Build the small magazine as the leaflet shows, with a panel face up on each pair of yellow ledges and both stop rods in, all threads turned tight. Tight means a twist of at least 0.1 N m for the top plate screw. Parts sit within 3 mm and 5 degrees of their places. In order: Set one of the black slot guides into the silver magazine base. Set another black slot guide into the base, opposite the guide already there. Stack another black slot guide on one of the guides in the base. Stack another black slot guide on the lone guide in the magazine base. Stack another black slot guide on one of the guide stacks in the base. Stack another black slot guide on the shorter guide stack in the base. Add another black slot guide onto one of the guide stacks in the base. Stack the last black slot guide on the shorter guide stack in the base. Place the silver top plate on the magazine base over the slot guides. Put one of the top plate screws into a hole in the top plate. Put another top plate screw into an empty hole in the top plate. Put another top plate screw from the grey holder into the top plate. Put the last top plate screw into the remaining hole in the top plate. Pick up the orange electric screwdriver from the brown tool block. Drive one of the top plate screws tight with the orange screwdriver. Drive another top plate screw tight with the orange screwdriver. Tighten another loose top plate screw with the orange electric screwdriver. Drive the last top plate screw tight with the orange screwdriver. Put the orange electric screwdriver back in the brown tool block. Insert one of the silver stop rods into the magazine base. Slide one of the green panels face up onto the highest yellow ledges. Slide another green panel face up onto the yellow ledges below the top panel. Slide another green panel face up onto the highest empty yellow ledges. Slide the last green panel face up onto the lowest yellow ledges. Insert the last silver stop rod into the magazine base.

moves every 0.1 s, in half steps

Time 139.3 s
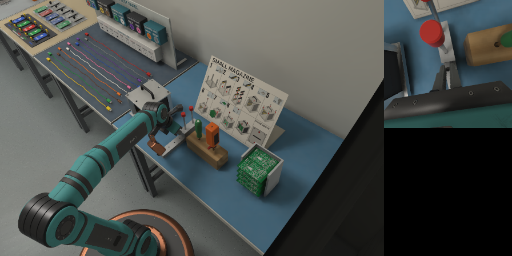C549 R464768476530591530571500429010

R477398545500496500500
R470380560500494500500
R464372574500492500500
R458376584500492500500
R453400595502490499500
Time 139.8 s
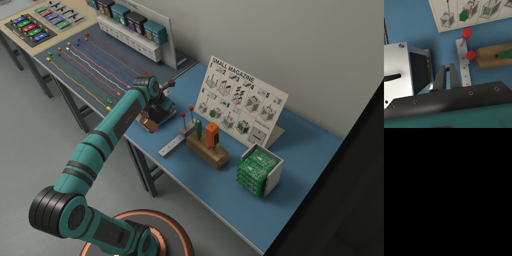C549 R457742491528591530574500432010

R446430607502488499500
R441466621502484499500
R436494633500482500500
R431508638500480500500
R430512641502480501500
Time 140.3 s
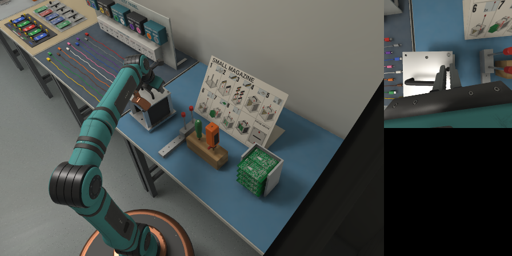C549 R444737517525591533581499441010

R430508641502482501500
R432506636502484501500
R440506619502488499500
R454506593502490499500
R471514555
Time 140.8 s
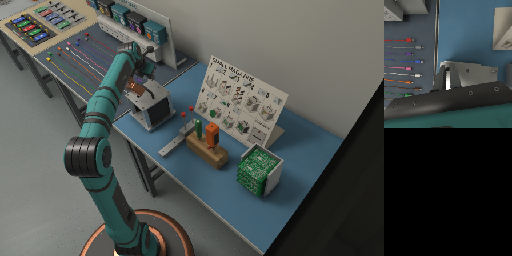C549 R432739543522591536586499449010

R486520526
R494518508
R498508501
hold
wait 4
R503498495
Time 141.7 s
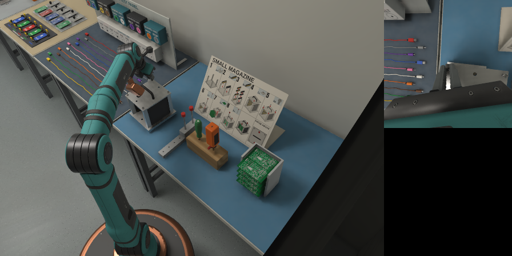C549 R431742545521591537587500450010

hold
hold
hold
hold
R499500498
R499502498
